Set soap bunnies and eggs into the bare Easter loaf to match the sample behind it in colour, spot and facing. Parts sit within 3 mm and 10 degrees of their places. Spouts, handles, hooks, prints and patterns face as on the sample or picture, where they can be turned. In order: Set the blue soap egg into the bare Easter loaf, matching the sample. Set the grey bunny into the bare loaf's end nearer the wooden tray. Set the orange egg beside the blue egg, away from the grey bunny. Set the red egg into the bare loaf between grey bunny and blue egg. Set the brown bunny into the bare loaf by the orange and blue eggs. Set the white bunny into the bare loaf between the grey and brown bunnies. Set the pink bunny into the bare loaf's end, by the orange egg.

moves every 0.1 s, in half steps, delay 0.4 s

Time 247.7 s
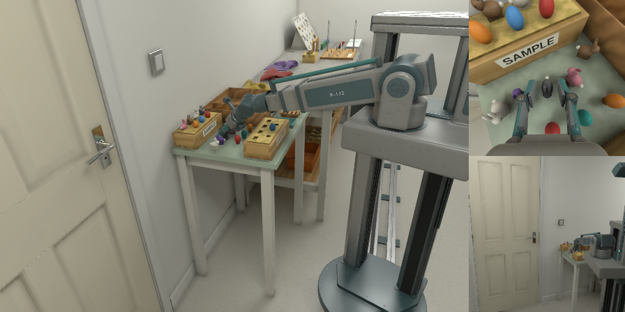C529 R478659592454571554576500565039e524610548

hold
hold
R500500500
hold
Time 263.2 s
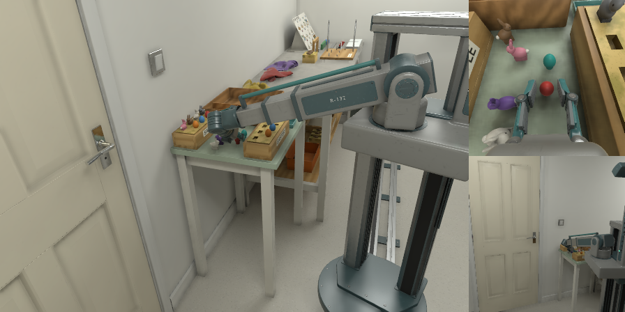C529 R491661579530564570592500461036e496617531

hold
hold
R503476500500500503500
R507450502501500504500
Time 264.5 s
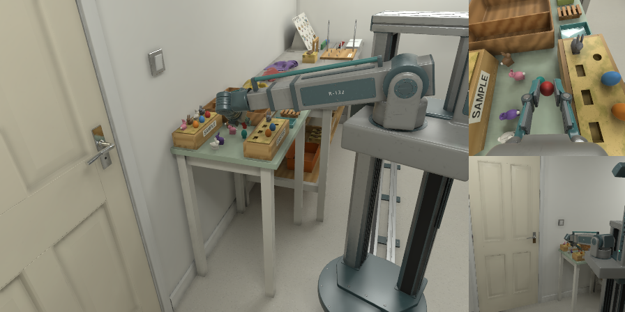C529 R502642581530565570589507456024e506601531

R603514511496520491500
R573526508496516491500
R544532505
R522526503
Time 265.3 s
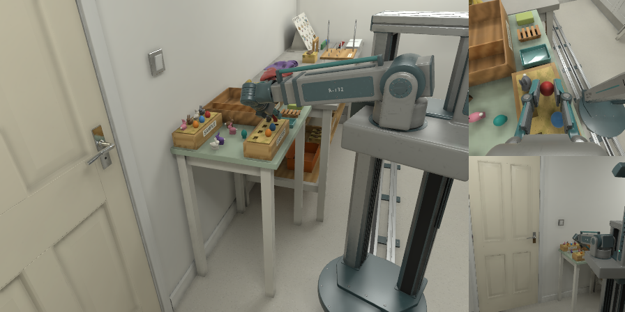C529 R533640585546564561579501439024e527598537

R500506497499500498500
R500514497
R500518497
R499520498
R500518500
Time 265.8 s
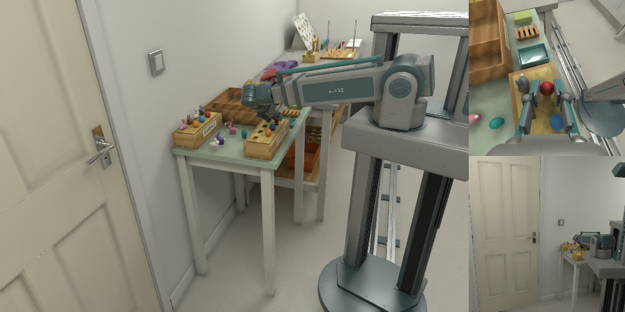C529 R534641585547564561579500439024e528599538

R500518500
R500516500
R500514500
R500510500
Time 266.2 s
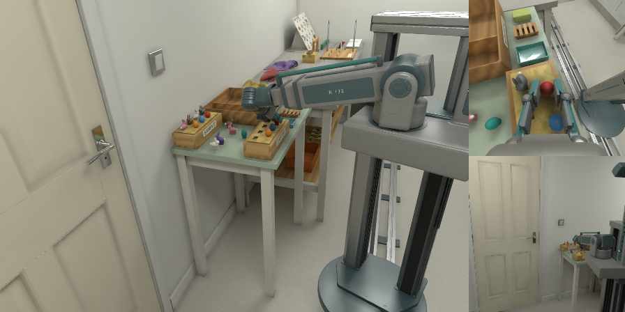C529 R534644584547564560579499439024e528601538

hold
hold
R500504500
R500500500498500501514
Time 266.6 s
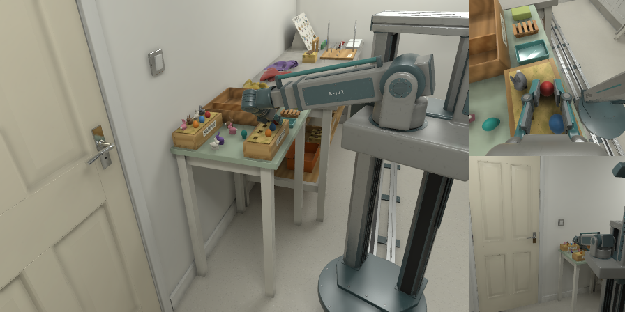C529 R534646585547564561579500439024e527603538

hold
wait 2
R500494500
R500474500
R498450501
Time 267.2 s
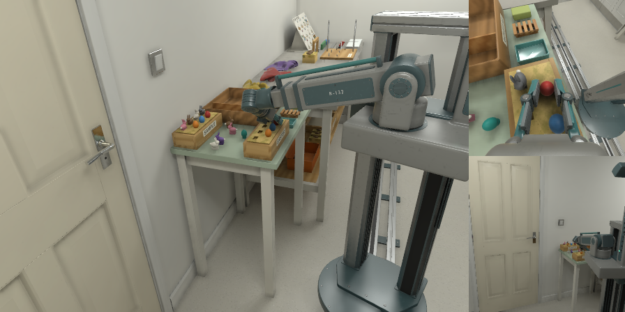C529 R534646585547564560579500439031e528603538

R494436505501502504500
R484434512502506509500
R462444526503514518500
R438454544502522526500
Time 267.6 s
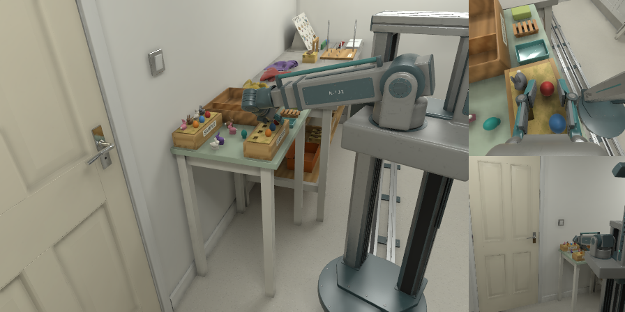C529 R534645585547565560579500439039e528602538

R414468559501528532500
R400478569498532534500
R387490576496536535500
R381498581495538534500
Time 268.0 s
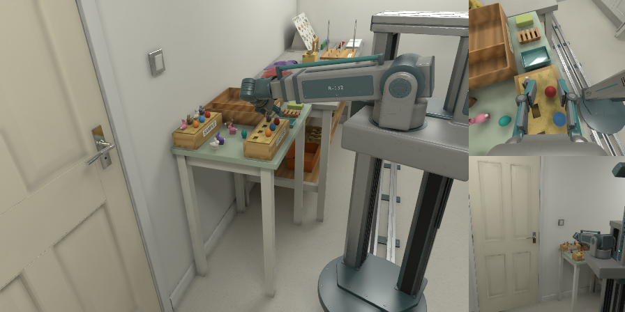C529 R532635586546566559577503437039e527594539

R379508585494538532500
R378516583491538529500
R379526582489538528500
R381534581488538524500
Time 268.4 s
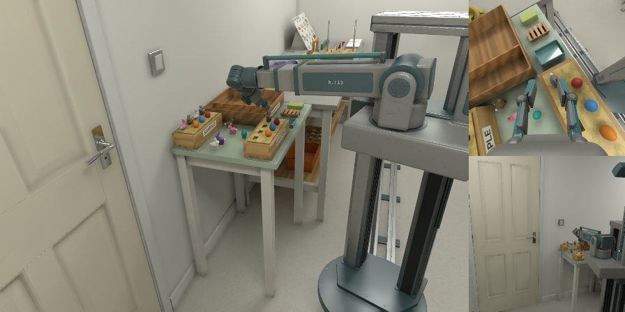C529 R518631595543574552565515425039e514587552

R387546576487536522500
R398556571488534517500
R423562554488526511500
R447560537491518504500
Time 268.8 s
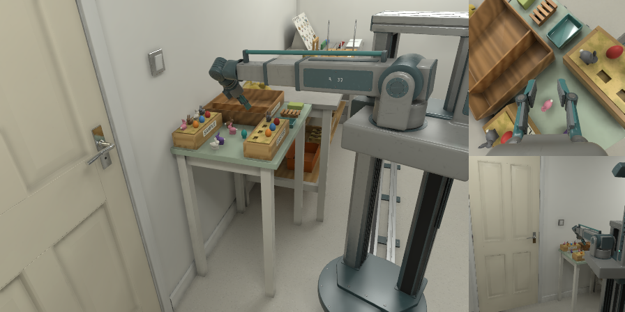C529 R499633608540583540545521413039e497585571

R470544520
hold
hold
R500504500498500501500
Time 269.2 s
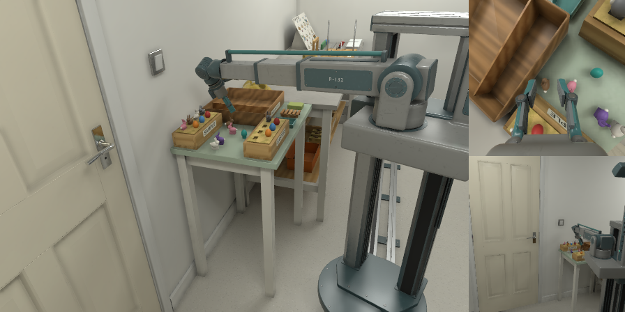C529 R483641619538589527526518405039e481588588

hold
hold
R503518500
R505536504
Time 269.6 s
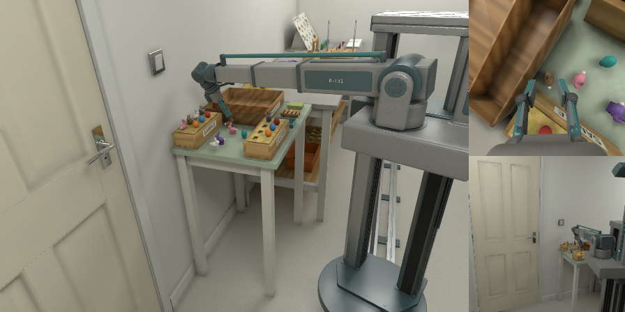C529 R479646622538589523522516404039e477593593

R509556506
R510562507
R512558506
R511550504
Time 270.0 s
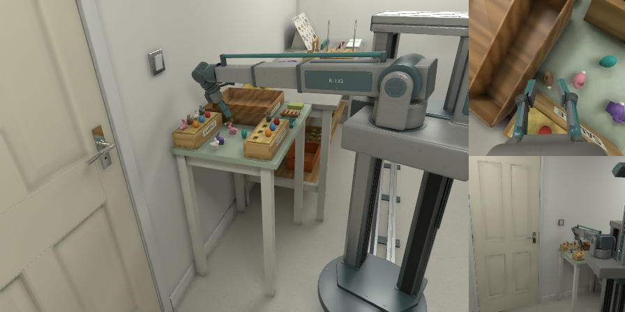C529 R479647622538590523522515404039e477593593

R508536504
R505524504500500500461
hold
hold
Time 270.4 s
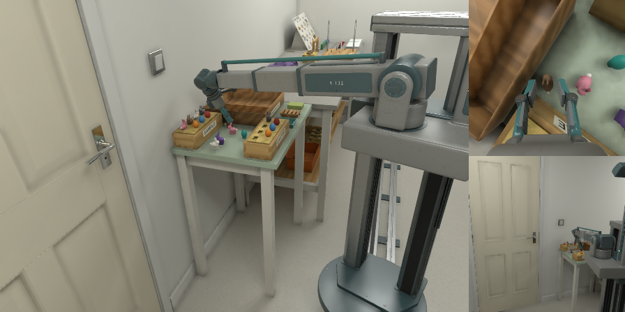C529 R481655622538590523522515404039e479601594

R500500500
hold
hold
hold
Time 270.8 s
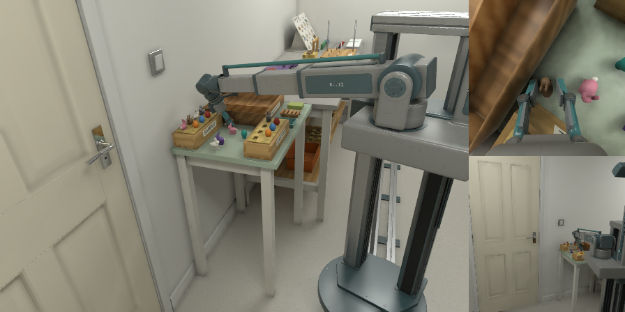C529 R482660623538590523522515404029e480605594

hold
R502474496502504503500
R504450492503510508500
R510432483505520514500
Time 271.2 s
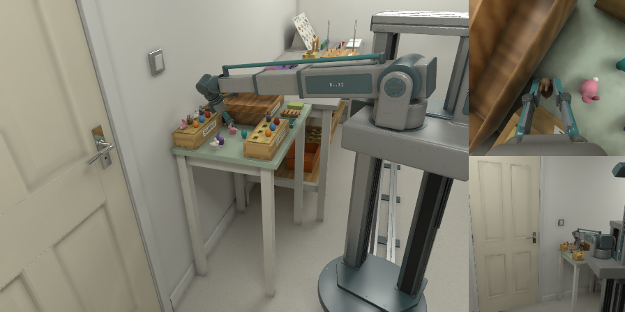C529 R482660623538590523522515404023e480605594

R517430475506530518500
R522438466505540521500
R524448462504546522500
R525456459503548520500
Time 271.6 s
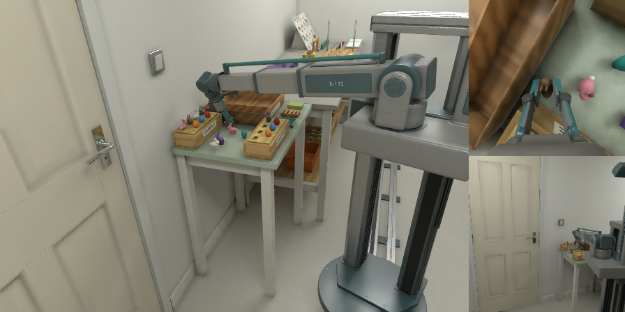C529 R482656622537590523519517403022e480602594

R526462458501550519500
R526468458500550517500
R528472457499550518500
R528476457498550517500
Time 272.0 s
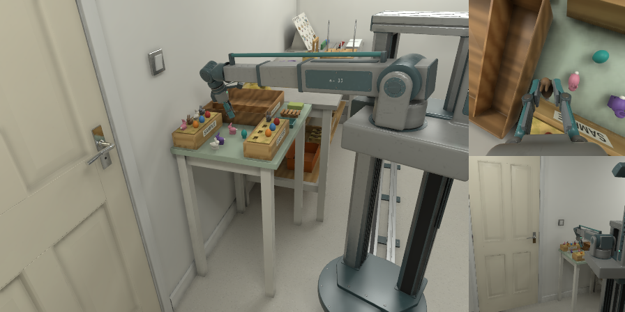C529 R485647617531593519498520402022e486592591

R526478458496550515500
R526480458495552514500
R526482458495552514500
R527486455494552512500
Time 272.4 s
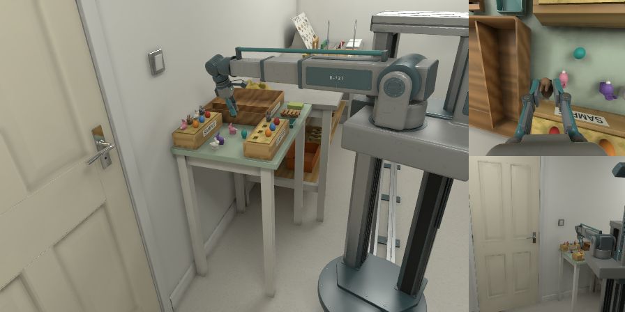C529 R489642611526596512470519406022e493586589

R527488455493552510500
R527488455492552509500
R528490457492552509500
R528490457492552506500
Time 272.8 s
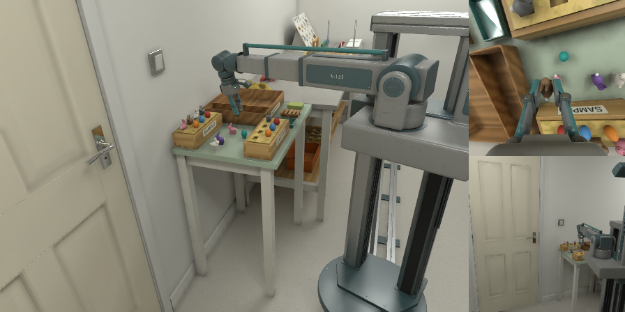C529 R493638605520598503445514418022e500582587

R528492457491552504500
R527494455490552503500
R527496455487552502500
R527498455487552502500
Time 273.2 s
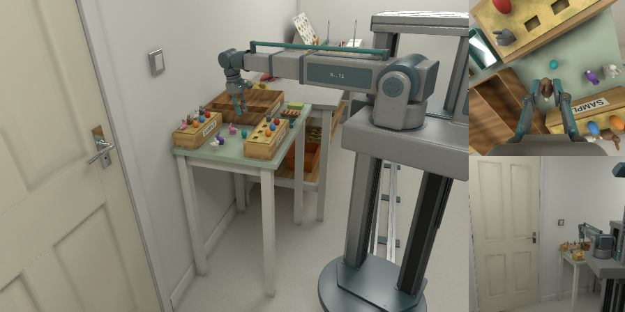C529 R497637598515599495424508436022e507580584

R528498457486550501500
R528500457486550498500
R528500457486550498500
R527502455485550496500
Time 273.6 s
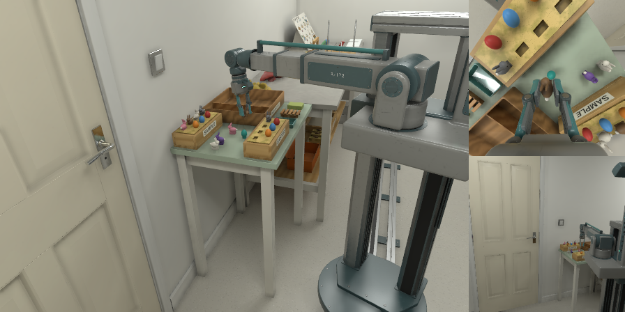C529 R502636591510598486409503459022e513579582

R527504455484550495500
R528504457482550493500
R528506457481550491500
R528506457481550491500
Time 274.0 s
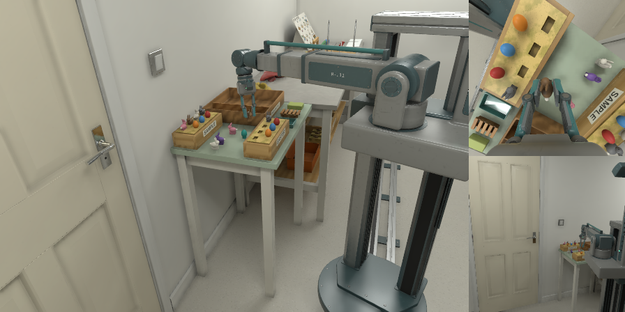C529 R506636584505597477401502484022e520580580

R528506457480548490500
R525508459482544489500
R521510465483538490500
R515518474486530491500
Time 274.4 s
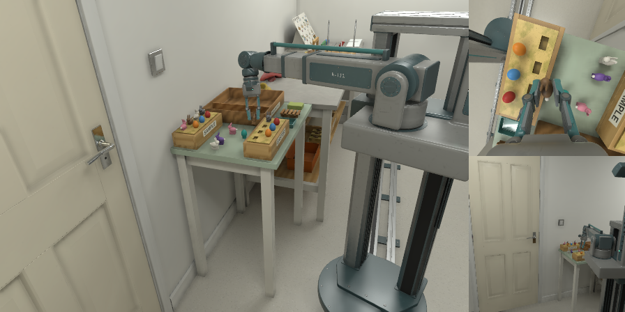C529 R510637578501594467401505511022e526582579

R511524482490520493500
R507520490
hold
hold
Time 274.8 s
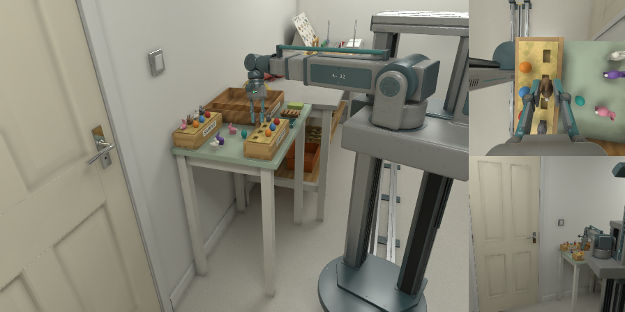C529 R514638572497591458406512532022e531584577

R500502500500502500500
hold
hold
R499506498501500502500
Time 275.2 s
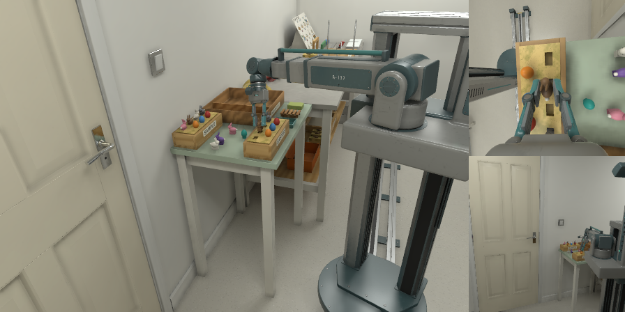C529 R515641570497589455409516538022e533588577

R499510498501498504500
R499516498
R499518498
R500520500501500502500
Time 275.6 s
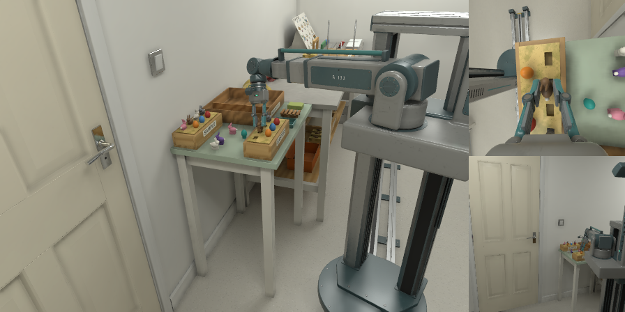C529 R515641570497589455409516539022e533588577

R500518500
R500516500
R500514500
hold
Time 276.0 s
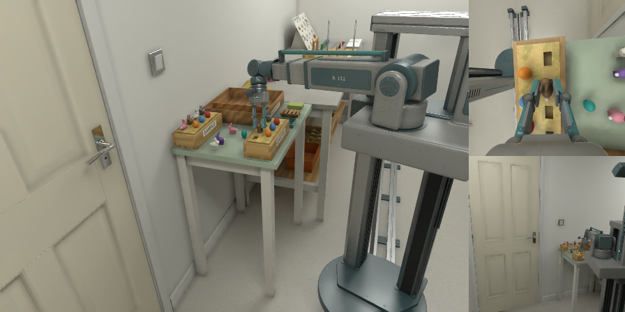C529 R515643570495589455409514538022e534589577

hold
hold
R500504500
R500500500500500500516
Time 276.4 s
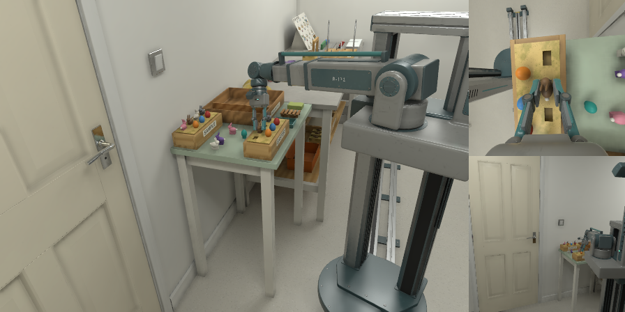C529 R515645570495590456409514538022e534591576

hold
hold
R500498500
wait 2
R498496501
R497474500504502502500
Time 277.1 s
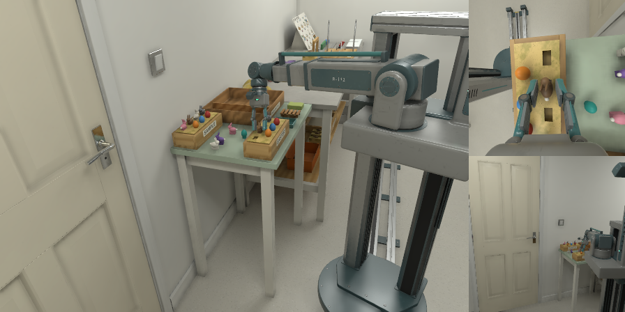C529 R515645570495590456409513538037e534591576

R494448502509504506500
R487428500517514510500
R478422501522524513500
R470432500524532515500
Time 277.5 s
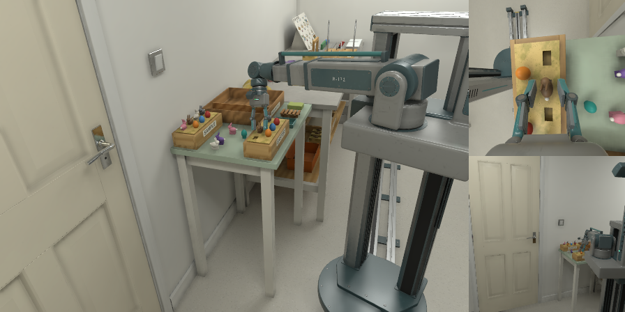C529 R515645570495590456409513538039e534591576

R463446500524538515500
R460466500521542515500
R457480499516546515500
R456492498514548515500
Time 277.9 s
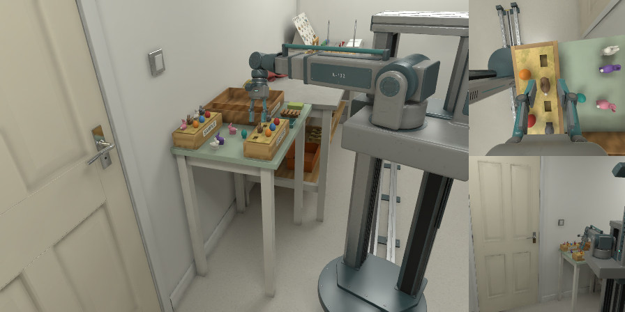C529 R512635570487593464411506546039e536582573

R454498499509548516500
R454502499508548517500
R454506499505548516500
R454508499503548518500
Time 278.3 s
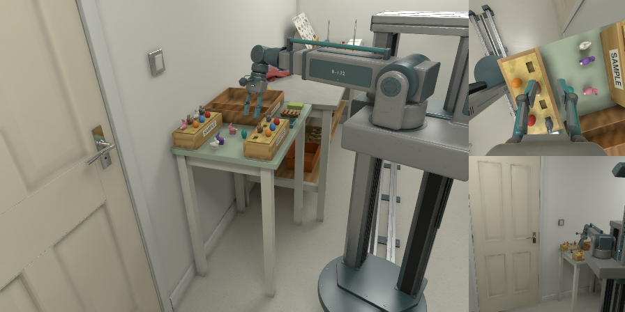C529 R506629570474594479423493564039e538576565

R454508499503548518500
R454510499500548520500
R454510499498546521500
R456512498497546522500
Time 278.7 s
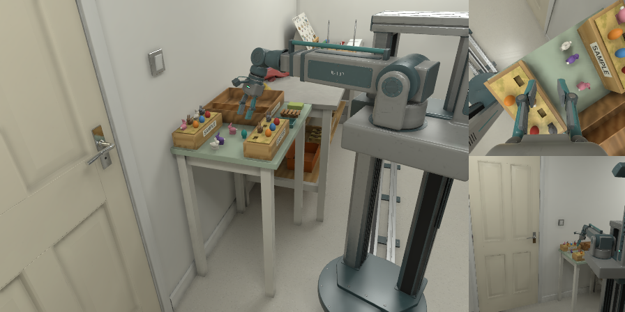C529 R499629570463592491443485581039e539576558

R453512497494546522500
R455514496494544522500
R453516497492544523500
R453518497491544524500
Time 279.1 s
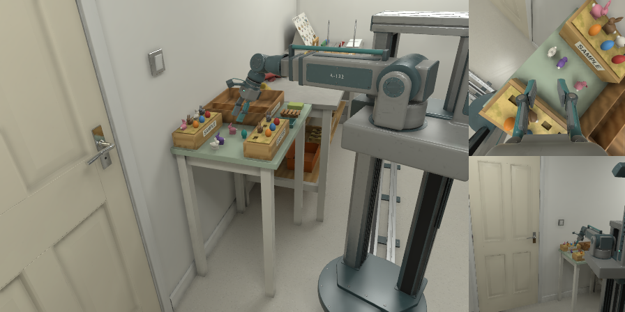C529 R492631569453588501467481592039e538579553

R453522497489544526500
R453526497486542525500
R453530497485540526500
R456536498483538525500
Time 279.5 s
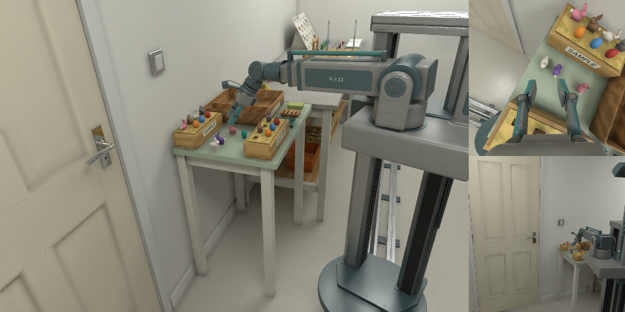C529 R485633569444582511492482598039e537584548

R458544497483536525500
R465550496486530518500
R474554499488522511500
R484540499492514506500
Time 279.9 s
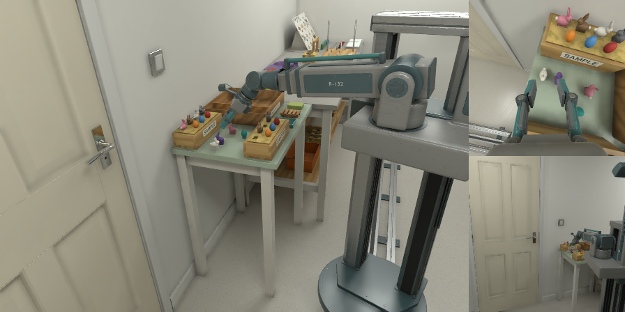C529 R478637569437575519516489598039e534590544

R493524500
hold
hold
hold
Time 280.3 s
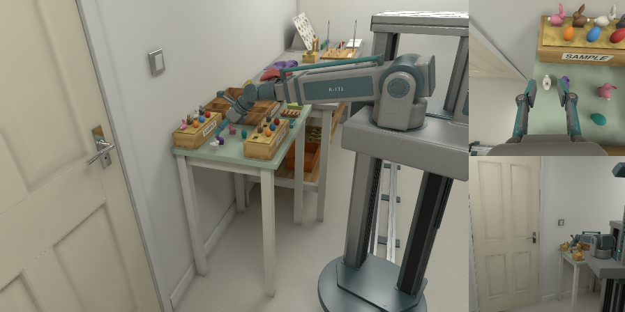C529 R473645568433571523532499595039e531598542

hold
R492520503500498500500
R486538505
R479558508
R476564511
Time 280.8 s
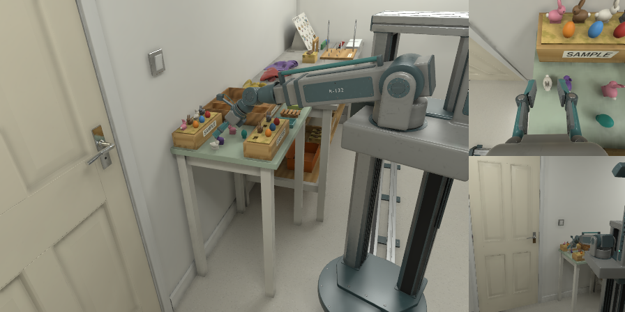C529 R472647568433570524534500594039e530601541

R477560509
R480550507
R486536505
R491524502499500498461
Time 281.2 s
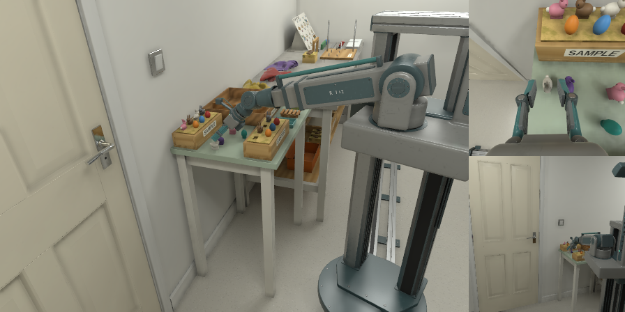C529 R470652569433570523533500594039e529604542

hold
R498504501
hold
hold
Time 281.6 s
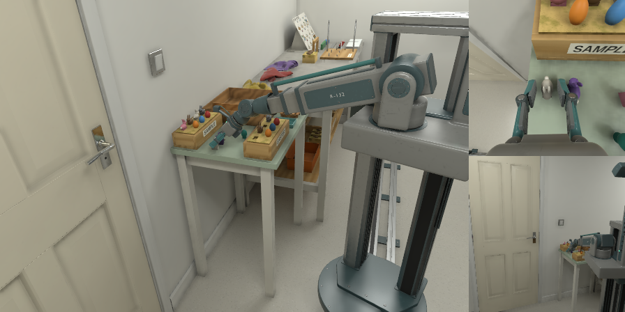C529 R467660570433570523533500594039e525611544

hold
hold
hold
hold
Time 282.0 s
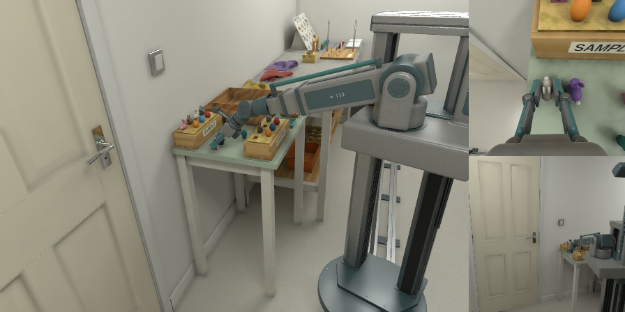C529 R467661570433571523533500594022e525612545

R503474500503498500500
R508448501506494501500
R525424507509484496500
R541414512510474490500
R554420515511466484500
R562432516510460480500
R564446515509456478500
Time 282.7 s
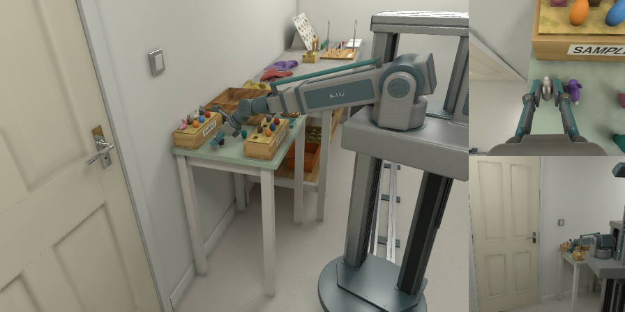C529 R467658571433571523532499595022e525610544

R565458517509454478500
R564466515507452480500
R565472517506452481500
R564478515502452483500
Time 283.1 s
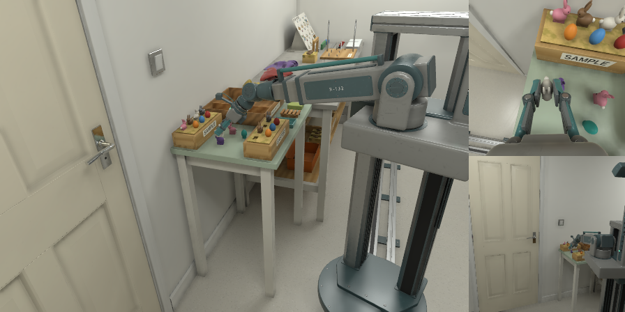C529 R474646573435574517517493598022e531598548

R564482515500452483500
R562486516498450487500
R561488515496450488500
R561492515494450492500
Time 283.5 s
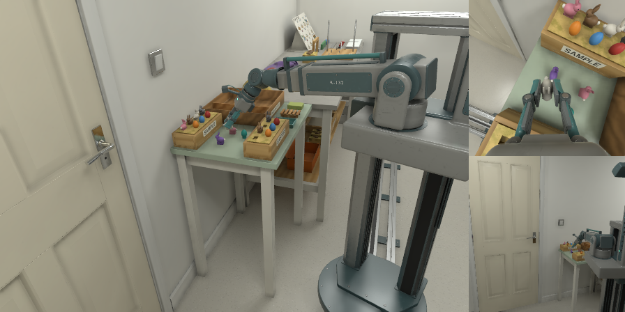C529 R484640575441580505492488599022e536591556

R560494513492450493500
R558496514489450496500
R558498514488450497500
R555500514486450501500
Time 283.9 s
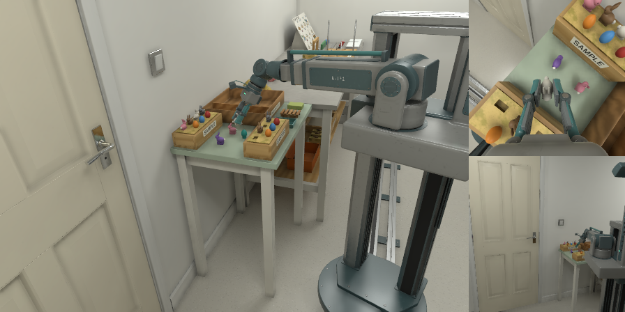C529 R494637577448585490466490593022e540587565

R557502513485450504500
R554504512484452505500
R554506512482452506500
R554506512482454509500
